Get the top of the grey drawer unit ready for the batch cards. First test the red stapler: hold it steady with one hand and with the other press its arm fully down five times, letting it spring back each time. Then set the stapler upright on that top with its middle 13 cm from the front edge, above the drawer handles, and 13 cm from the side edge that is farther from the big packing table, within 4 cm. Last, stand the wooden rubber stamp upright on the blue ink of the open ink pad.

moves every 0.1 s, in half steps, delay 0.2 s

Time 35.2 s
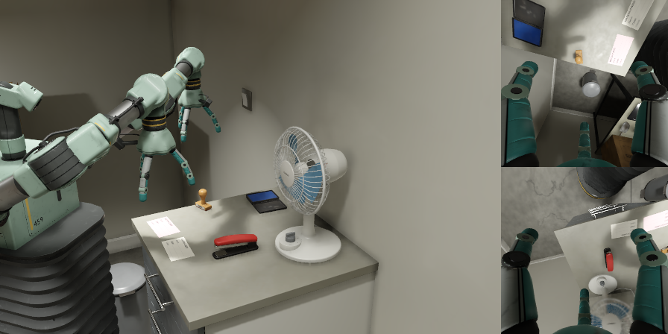C523 R440636542500600500532500595142t500418647i571541647m429541647e398601491 L449639659500600500468500405142t500582647i571459647m429459647e429595594

R496498499 L496496499
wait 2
L496496499500496498500
L496496501501494496500
L495494503501492496500e506506501
L495492505501490494500
L496492507501486494500e509510504
L496492507500484492500e509512504
L496490509500480492500e509512504
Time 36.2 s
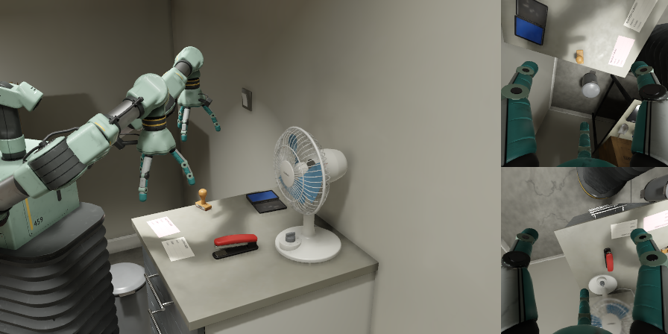C523 R440636542500600500532500595142t500418647i571541647m429541647e398600491 L449639660502600500472501404142t500582647i571459647m429459647e429595594

L495488511500478490500e509512504
L495484511503476488500e509512504
L495482513503474486500e509514504
L495480513504472484500e511516505
L494480515504470484500e513516507
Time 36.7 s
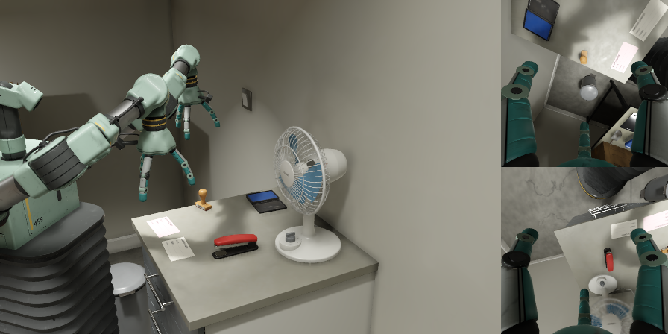C523 R440636542500600500532500595142t500418647i571541647m429541647e398600491 L449637662508600502486503401142t500582647i571459647m429459647e431597595

L494476517504468483500e513518507
L493474519505466481500e515518508
L493472519505464479500e515520508
L493468519506464477500e515520508
L493464521506462475500e514522510
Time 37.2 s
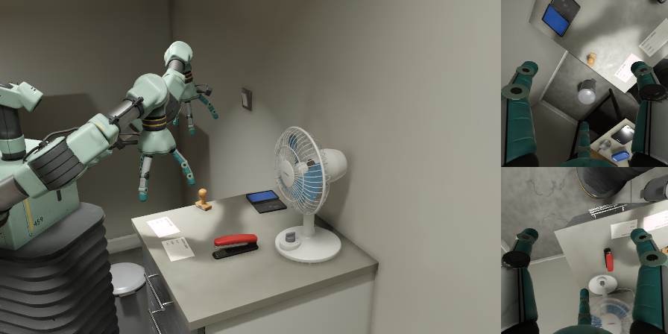C523 R440636542500600500532500595142t500418647i571541647m429541647e398600491 L448633666518598507507506400142t500582647i571459647m429459647e433600597

L493460521507462473500e516524510
L495456521509462471500e516526510
L493450519510462469500e517526508
L494446517512462468500e518530509
L492442517512462466500e518532509
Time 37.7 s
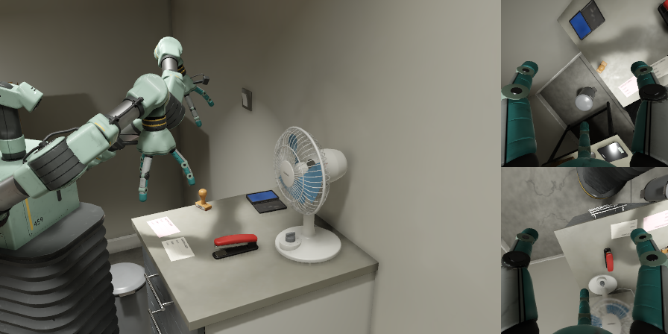C523 R440636542500600500532500595142t500418647i571541647m429541647e398601491 L448626671532593518533507406142t500582647i571459647m429459647e436604599

L490440514515462465500e518532511
L491438512517464465500e520536511
L489434510519466464500e521540513
L488434507523466466500e523546516
L486434505524466469500e524552520
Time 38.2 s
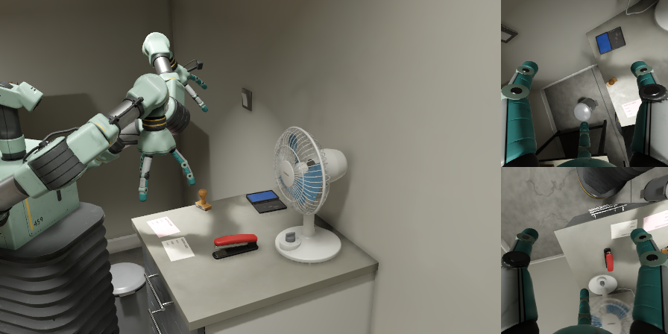C523 R440636542500600500532500595142t500418647i571541647m429541647e398600491 L448615674545582536557504418142t500582647i571459647m429459647e439610602

L486438507528466472500e526560527
L485446509532464479500e530572538
L485456513536462486500e531584549
L481468518542456498500e531600565
L480478524545452509500e529616581
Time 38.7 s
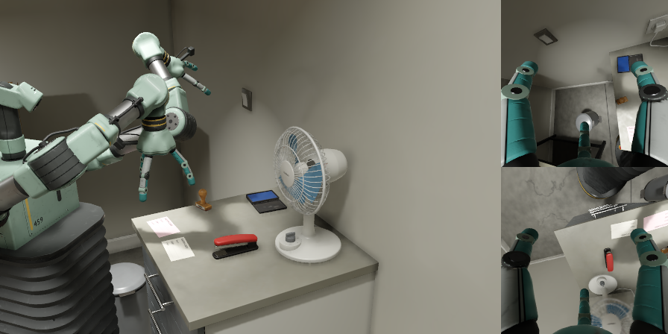C523 R440636542500600500532500595142t500418647i571541647m429541647e398600491 L446604677548564560575505434142t500582647i571459647m429459647e444620608

L479488528549448520500
L478496530551446527500
L477498527554444534500
L478498523557442537500
L480494514560442540500
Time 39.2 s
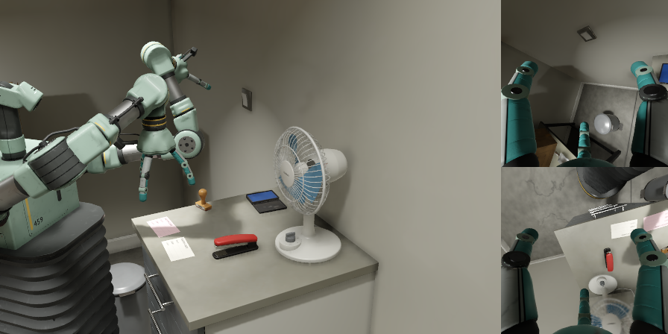C523 R440636542500600500532500595142t500418647i571541647m429541647e398600491 L442600683519544588590528467142t500582647i571459647m429459647e448643626

L484494504566442543500
L492492492570444544500
L500492482575446545500
L512492468581450547500
L520494453590454545500
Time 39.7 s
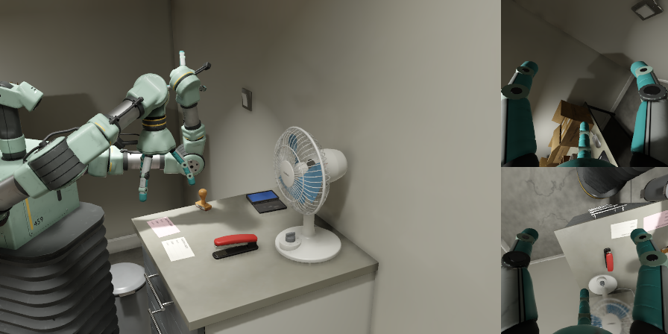C523 R440636542500600500532500595142t500418647i571541647m429541647e398600491 L438598685476502597581555519142t500582647i571459647m429459647e441664651

L528494437603460544500e405548627
L535496416616472539500e397530625
L539498390630488534500e397506619
L542504364638508532500e399482611
L539516343638526534500e408464597
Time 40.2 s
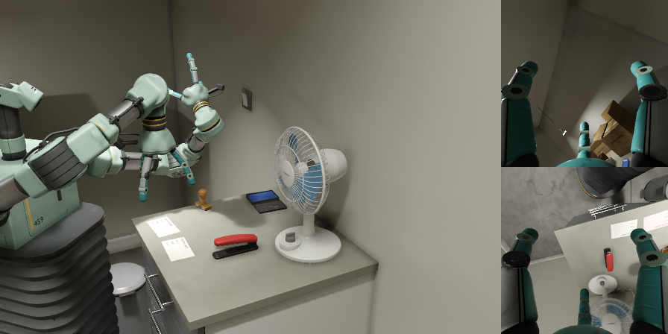C523 R440636542500600500532500595142t500418647i571541647m429541647e398601491 L442596674460437566554542573142t500582647i571459647m429459647e422673677

L534532329635536537500e418454581
L527550323628542542500e430450565
L523572322622544547500e437446557
L517596329617542553500e443444548
L516618341609536560500
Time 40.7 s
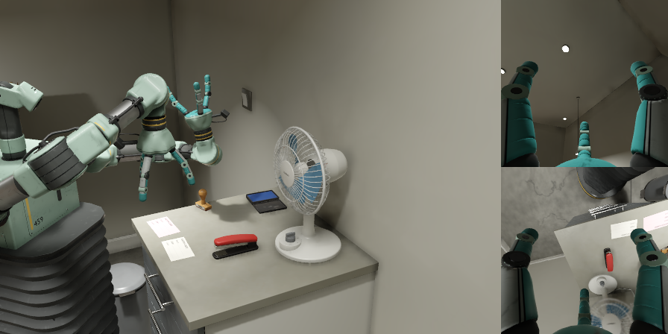C523 R440636542500600500532500595142t500418647i571541647m429541647e398601490 L450599642484402494566484574142t500582647i571459647m429459647e406665693

L518636360601528566500
L524646384592520570500
L538648413578510577500
L557640442562498583500
L580624468542486589500
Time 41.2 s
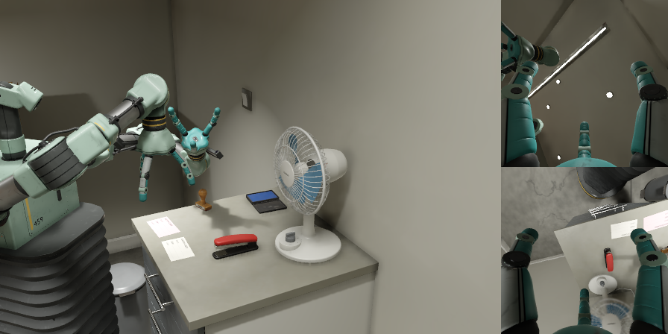C523 R440636542500600500532500595142t500418647i571541647m429541647e398601491 L456624612513428432588477541142t500582647i571459647m429459647e397654700

Re503502505 L600604487523478592500e500488502
L606584497506476592500e514500493
L604570495494478591500e527506490
L592566486490484590500e537508482
L569560472490492584500e540506481
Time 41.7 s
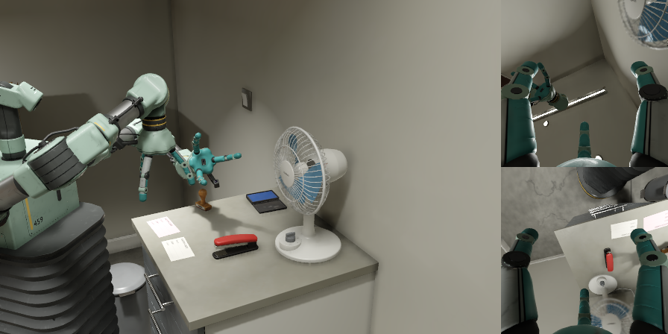C523 R440636542500600500532500595142t500418647i571541647m429541647e398601491 L474647607551463423586520547142t500582647i571459647m429459647e396652701

L546558456490502582500e545500478
L524554444491510580500e542494479
L502546433491518578500e545488476
L483536426492524576500
L464524419491532572500
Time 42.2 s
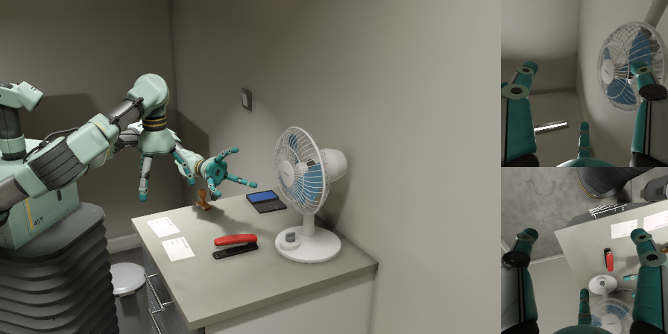C523 R440636542500600500532500595142t500418647i571541647m429541647e398601491 L487661600566492425560565546142t500582647i571459647m429459647e403652697

L448508417489536569500
L436490418486540565500
Re503504505 L430468423483538560500e535460476
Re503504505 L432450432481536551500e530456477
L444432441477528542500e526454480
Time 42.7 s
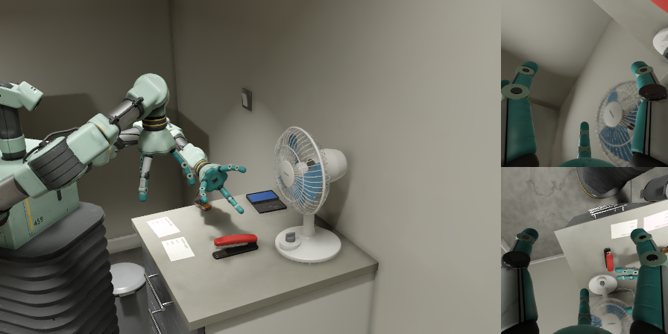C523 R440636542500600500532500595142t500418647i571541647m429541647e398601491 L479665585547514413531590531142t500582647i571459647m429459647e410646693

L464422452478516532500e524458479
L488420464478504521500e519458482
L512428476485490511500
L534440488493476504500
L549458500502466499500
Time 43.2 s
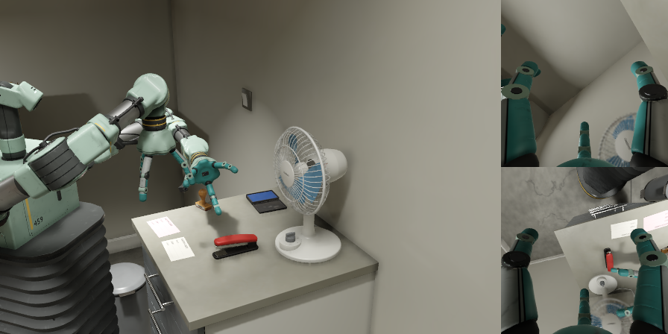C523 R440636542500600500532500595142t500418647i571541647m429541647e398601491 L471653575531511405511598515142t500582647i571459647m429459647e414638689

L559476510513458497500e514478485
L561496521524454496500e514484485
L554514530533454498500e514488485
L545532536543458502500e514488485
L531542541549464504500e511488488
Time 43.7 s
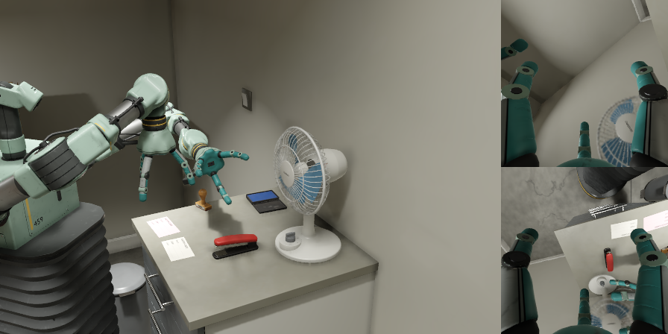C523 R440636542500600500532500595142t500418647i571541647m429541647e398601491 L482647576552514416508597521142t500582647i571459647m429459647e416633687

L516550543554470507500e511488488
L503556546557476510500e512488486
L491558547561484513500e512488486
L478560548564490516500e512486486
L465558549566496516500e512486486
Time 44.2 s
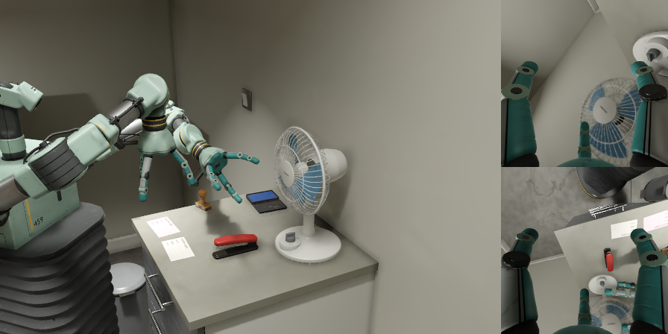C523 R440636542500600500532500595142t500418647i571541647m429541647e398601491 L488657585568540438498585552142t500582647i571459647m429459647e418631685

L455556551568502519500e512486484
L446552553569510521500e512488484
L442546554569516521500e509486488
L435540554568522523500e509486488
L431532553567526523500e509486488
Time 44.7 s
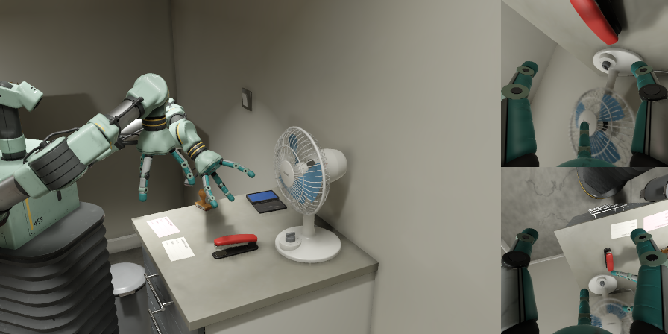C523 R440636542500600500532500595142t500418647i571541647m429541647e398601491 L481669596562569463490554584142t500582647i571459647m429459647e419629683

L429526553564530524500e510486486
L429520553564536524500e512492486
L429512553562540525500e510488486
L432506551560542525500e509488488
L434500550557546526500e509488488
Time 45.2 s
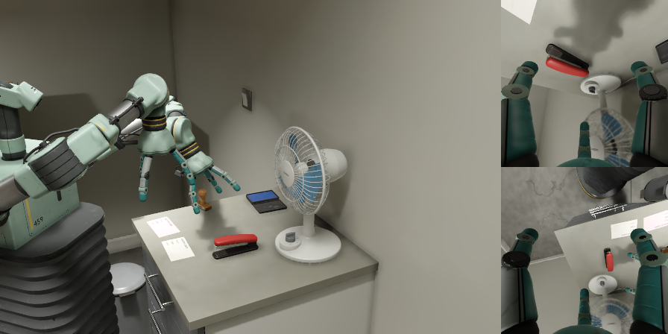C523 R440636542500600500532500595142t500418647i571541647m429541647e398601491 L468676607546588487503513599142t500582647i571459647m429459647e420627681

L439494549555548526500e512492486
L443488546553552525500e512492486
L450484543551556527500e512492486
L457480539549560528500e512490484
L465476533544564531500e513488481
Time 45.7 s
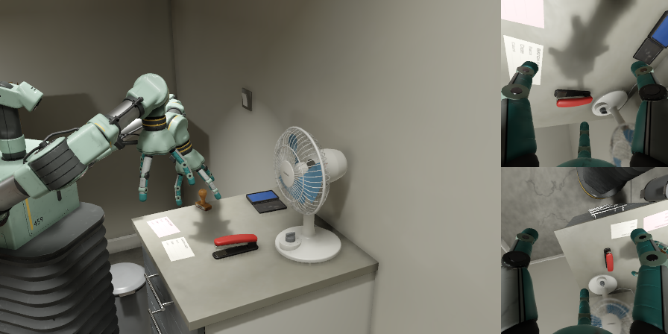C523 R440636542500600500532500595142t500418647i571541647m429541647e398601491 L456676618530595510535479591142t500582647i571459647m429459647e421625679

L474476522539564534500e516486477
L485478509531562534500
L497482495522554534500
L506486483511542531500e523486466
L515492473503532530500e525490467
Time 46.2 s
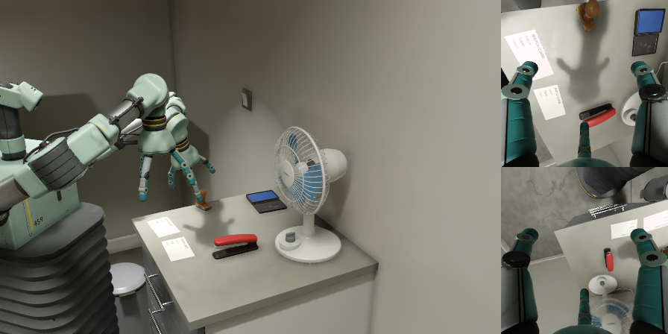C523 R440636542500600500532500595142t500418647i571541647m429541647e398601491 L451673623518595526573470561142t500582647i571459647m429459647e424622675

L521496466496522526500e523488466
L526498461491516520500e523492466
L531500458488512516500e520492468
L533502457485508513500e520494470
L537502458485506511500e520496470
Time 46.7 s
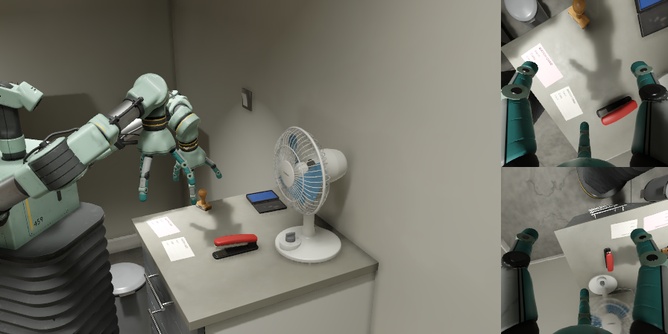C523 R440636542500600500532500595142t500418647i571541647m429541647e398601491 L454672618505597524588485545142t500582647i571459647m429459647e428619669

L537502460484502506500e517494471
L537502460484502504500e517498471
L538500464485502502500e514496475
L535500465485502501500e516502475
L534500469487502501500e514500477
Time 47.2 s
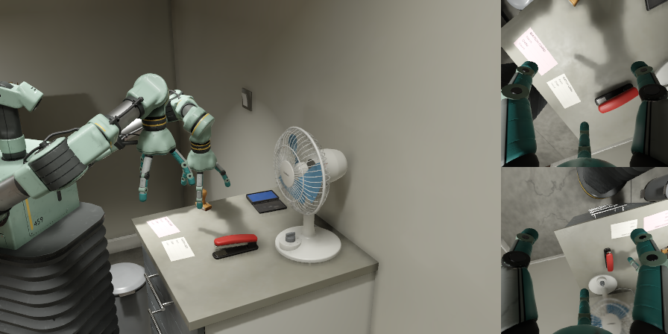C523 R440636542500600500532500595142t500418647i571541647m429541647e398601491 L461673610499599514590495544142t500582647i571459647m429459647e431618664

L532500471488502499500e513502479
L531500475490502500500e512498478
L529498476490502498500e511500480
L526498480490500498500e511500482
L521498481492500498500e510502484
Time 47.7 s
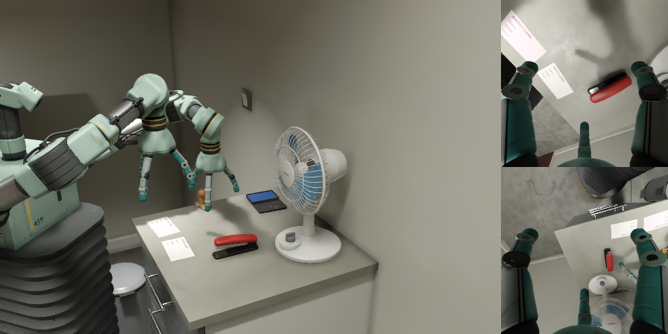C523 R440636542500600500532500595142t500418647i571541647m429541647e398601491 L468674604498600506591499542142t500582647i571459647m429459647e433617660

L518498484494500499500e510502484
L515498487495502497500e507502487
L513496491
L508496492
L505496495498500500500
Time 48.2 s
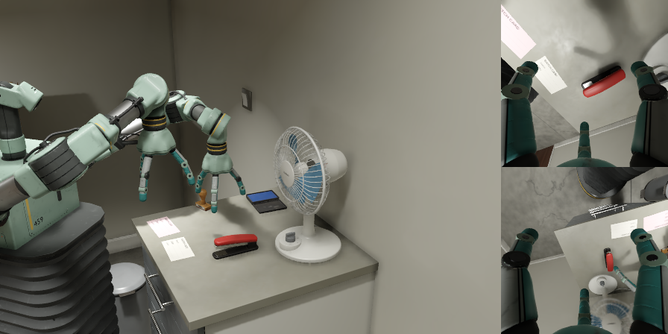C523 R440636542500600500532500595142t500418647i571541647m429541647e398601491 L473674601499600501591500542142t500582647i571459647m429459647e434617658

L501496496498500500500
hold
hold
hold
hold
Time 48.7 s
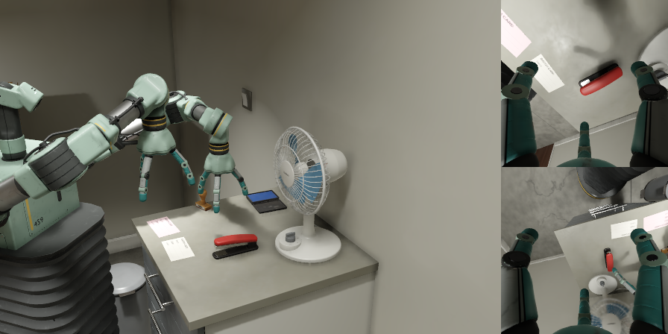C523 R440636542500600500532500595142t500418647i571541647m429541647e398601491 L474674600500600500591500542142t500582647i571459647m429459647e434617658

hold
L495494497
hold
hold
L494496499
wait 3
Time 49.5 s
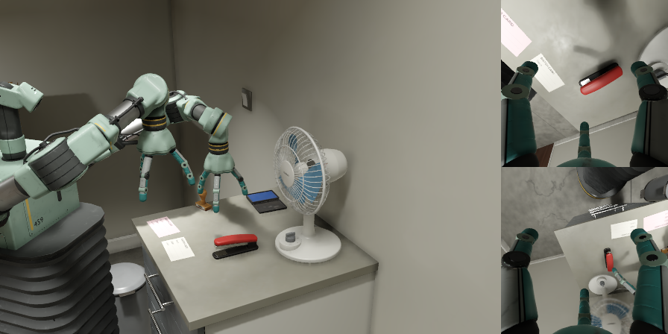C523 R440636542500600500532500595142t500418647i571541647m429541647e398601491 L474674600500600500591500542142t500582647i571459647m429459647e434617658

R504510509503502497500t500503500i497499500m503499500 L503502497t500497500i497502500m503502500
R514526520505506495500t500512500i490494500m510494500 L510508494t500488500i490506500m510506500
R526548535508510492500i490494500m510494500 L519516490t500488500i490506500m510506500
R538566548511514490500t500510499i491495499m509495499 L525524490t500490500i490505500m510505500
R547580561514518487500t500507499i491495499m509495499 L530530487t500493500i496502500m504502500
